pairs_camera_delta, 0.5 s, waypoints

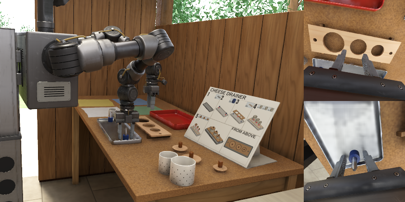R -125 168 1322, -6 98 19, 95 -1 32, 46. L -7 29 1537, -6 98 19, 35 20 -91, 44. Base. Camera 458, 6 -98 -19

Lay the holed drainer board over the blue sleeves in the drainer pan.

R: position x=+10 y=-66 z=-22 rotation rx=+0.1 ry=+0.0 rz=+0.0 grip=+3 | L: position x=-8 y=+16 z=+10 rotation rx=+0.0 ry=-0.7 rz=-0.1 grip=+2 | base forward=+0 left=+0 turn_left=+0.0
